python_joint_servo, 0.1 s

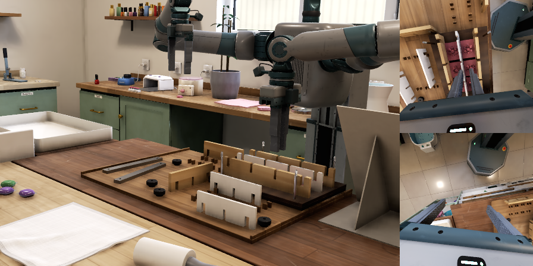R joints 91 46 -60 123 -72 115 -98, 467 -231 274, 0 0 -100, 0 100 0, 128. L joints 117 71 -120 124 -84 82 -20, 465 396 120, -1 0 -100, -94 -33 1, 20. Torso joints 705. Base. Camera 1249 1432 425, -46 -87 -21, -89 46 3
right.servo_j([1.587, 0.794, -1.047, 2.146, -1.251, 2.007, -1.716])
right.gripper.move(0.128)
left.servo_j([2.046, 1.231, -2.087, 2.165, -1.475, 1.437, -0.345])
left.gripper.move(0.020)
torso.move(0.705)
base.move(0.000, 0.000, 0.000)

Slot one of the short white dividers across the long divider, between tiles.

right.servo_j([1.588, 0.795, -1.046, 2.146, -1.249, 2.007, -1.716])
left.servo_j([1.998, 1.090, -2.087, 1.896, -1.427, 1.389, -0.490])
